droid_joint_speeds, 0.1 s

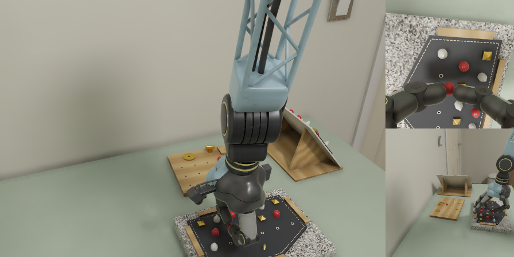R joints 5 38 -6 125 20 10 -17, 609 -99 77, 13 -3 -99, 97 -20 13, 7, tips 0 -16 158, 30 95 177, 0 14 161, -30 95 177. Torso joints 594. Camera 203 274 640, 71 -49 -52, -57 -82 0

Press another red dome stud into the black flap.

[-0.02, -0.02, 0.00, 0.08, 0.06, -0.10, 0.07, 1.00, 0.000, 0.000, 0.000, 0.000, 0.000, 0.000, 0.000, 0.000, 0.000, 0.000, 0.000, 0.000, 0.000]
